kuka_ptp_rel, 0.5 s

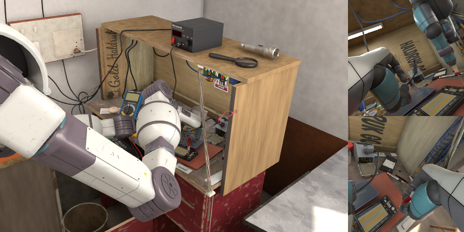R joints 55 13 -53 91 -1 -104 92, 737 -21 855, 8 3 -100, 68 -73 3, 0, tips 22 44 153, 24 70 155, 9 56 79. L joints 27 21 -26 90 -24 -8 55, 791 97 828, 69 -31 -65, -65 11 -75, 0, tips 24 -45 133, 27 -72 136, 9 -54 92. Torso joints 528. Base. Camera -74 -853 1592, 58 66 -47, 76 -65 3

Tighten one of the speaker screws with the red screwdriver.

R: PTP_REL {A1 0.25, A2 0.11, A3 0.01, A4 0.65, A5 -0.01, A6 -0.36, A7 -0.32}
L: PTP_REL {A1 -0.01, A2 0.04, A3 0.01, A4 0.09, A5 0.01, A6 -0.02, A7 0.01}
